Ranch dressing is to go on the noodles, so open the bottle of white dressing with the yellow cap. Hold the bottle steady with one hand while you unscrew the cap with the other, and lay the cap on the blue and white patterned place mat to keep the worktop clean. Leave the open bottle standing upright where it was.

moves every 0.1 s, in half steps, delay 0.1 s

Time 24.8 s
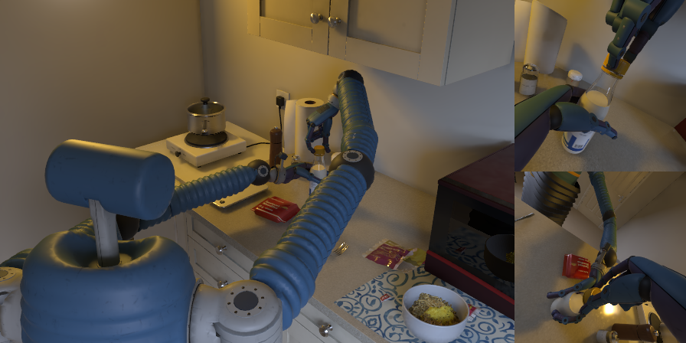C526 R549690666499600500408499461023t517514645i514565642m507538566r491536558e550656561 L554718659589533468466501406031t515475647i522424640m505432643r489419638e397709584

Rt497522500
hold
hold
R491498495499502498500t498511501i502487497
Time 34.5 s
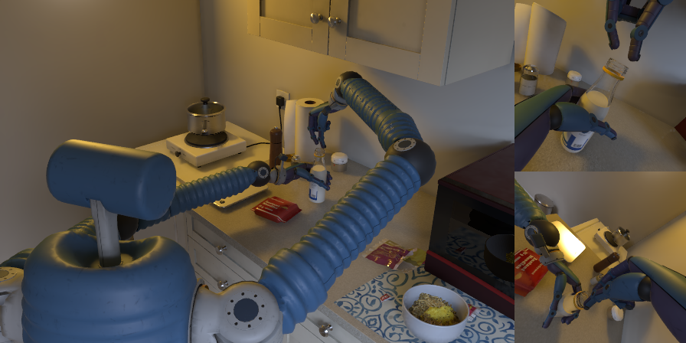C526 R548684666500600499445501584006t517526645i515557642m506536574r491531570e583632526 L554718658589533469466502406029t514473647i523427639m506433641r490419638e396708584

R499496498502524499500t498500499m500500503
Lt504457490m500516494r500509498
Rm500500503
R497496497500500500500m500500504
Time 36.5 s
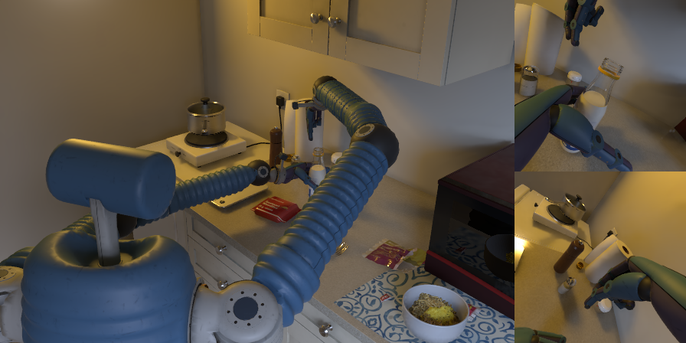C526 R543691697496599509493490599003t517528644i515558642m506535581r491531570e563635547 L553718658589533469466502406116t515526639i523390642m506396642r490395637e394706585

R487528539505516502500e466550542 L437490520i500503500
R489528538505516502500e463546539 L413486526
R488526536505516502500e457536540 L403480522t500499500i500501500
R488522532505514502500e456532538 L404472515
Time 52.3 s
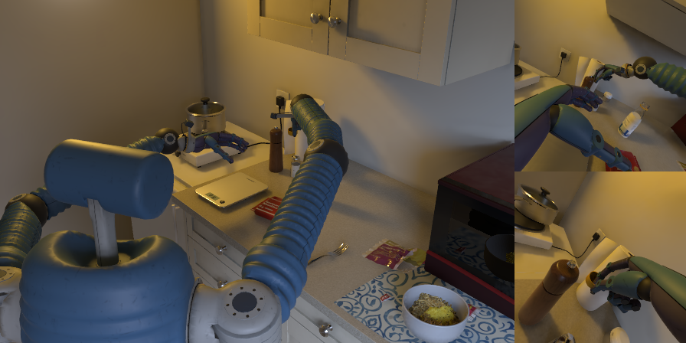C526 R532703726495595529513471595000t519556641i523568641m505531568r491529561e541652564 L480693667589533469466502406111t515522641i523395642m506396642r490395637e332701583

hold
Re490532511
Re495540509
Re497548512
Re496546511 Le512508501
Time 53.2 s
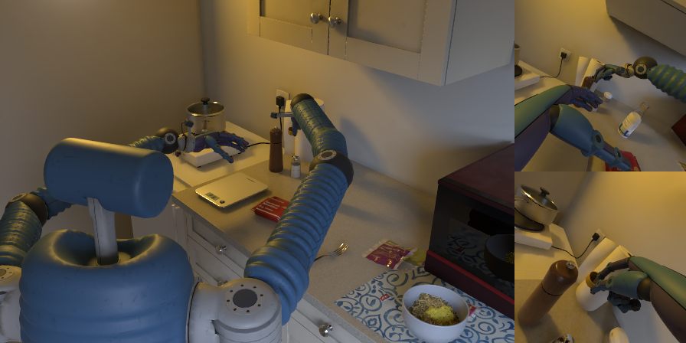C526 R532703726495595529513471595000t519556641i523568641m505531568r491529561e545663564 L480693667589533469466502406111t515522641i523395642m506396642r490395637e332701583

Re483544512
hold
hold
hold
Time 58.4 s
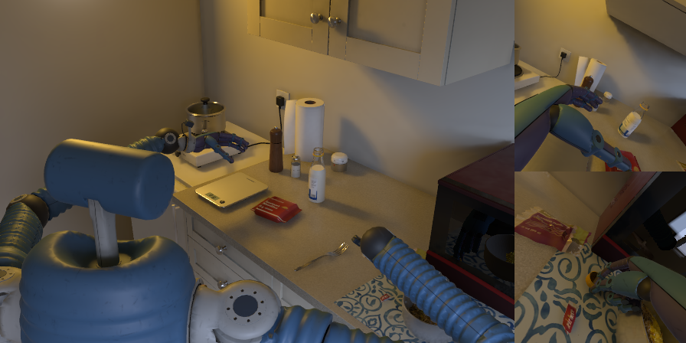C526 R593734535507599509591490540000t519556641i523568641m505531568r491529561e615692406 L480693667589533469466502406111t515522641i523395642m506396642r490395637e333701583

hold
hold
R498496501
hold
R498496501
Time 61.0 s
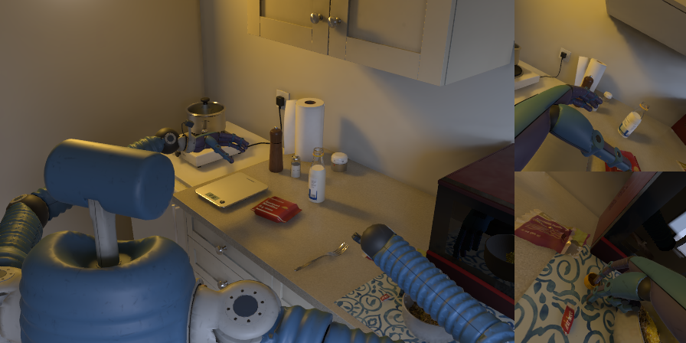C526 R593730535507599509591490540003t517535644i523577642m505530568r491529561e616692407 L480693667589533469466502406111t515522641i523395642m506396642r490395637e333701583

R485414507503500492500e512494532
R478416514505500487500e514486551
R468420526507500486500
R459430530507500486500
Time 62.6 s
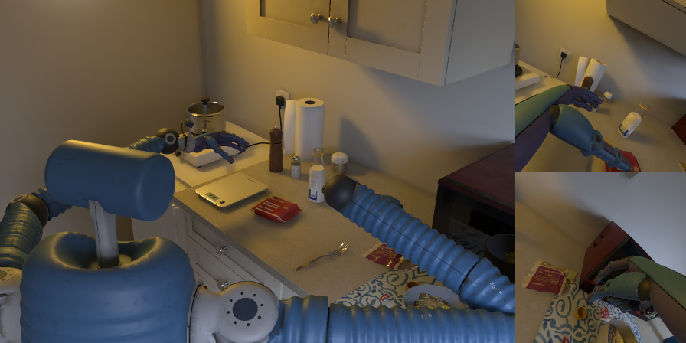C526 R580697547525595517587470538003t517535644i523577642m505530568r491529561e622680435 L480693667589533469466502406111t515522641i523395642m506396642r490395637e333702583

hold
hold
hold
hold
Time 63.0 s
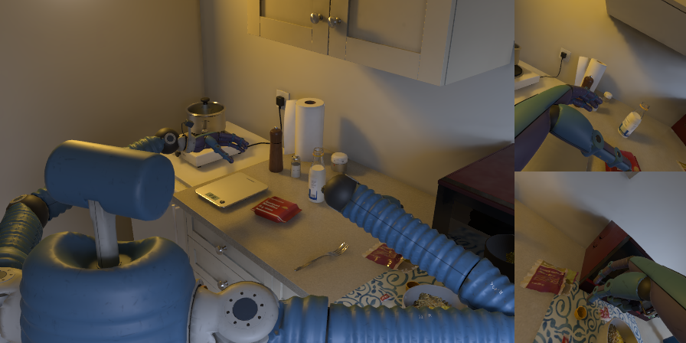C526 R580697547525595517588470538003t517535644i523577642m505530568r491529561e622680435 L480693667589533469466502406111t515522641i523395642m506396642r490395637e333702583

done
